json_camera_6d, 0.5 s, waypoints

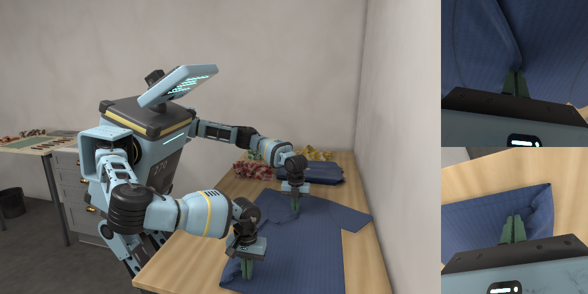R 81 382 826, 6 96 28, -94 -4 33, 3. L 318 267 1165, 6 96 28, 94 4 -33, 4. Base. Camera 1448, -5 -96 -29
{"right": {"position": [0.081, 0.382, 0.826], "rotation": [-0.327, 0.285, -0.901, -0.943, -0.041, 0.329], "gripper": 0.003}, "left": {"position": [0.318, 0.267, 1.165], "rotation": [0.326, -0.288, 0.900, 0.943, 0.037, -0.329], "gripper": 0.004}, "base": [0.000, 0.000, 0.000]}

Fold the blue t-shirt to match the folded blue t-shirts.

{"right": {"position": [0.075, 0.367, 0.821], "rotation": [-0.327, 0.285, -0.901, -0.944, -0.043, 0.328], "gripper": 0.001}, "left": {"position": [0.313, 0.249, 1.163], "rotation": [0.326, -0.289, 0.900, 0.943, 0.037, -0.330], "gripper": 0.001}, "base": [0.000, 0.000, 0.000]}
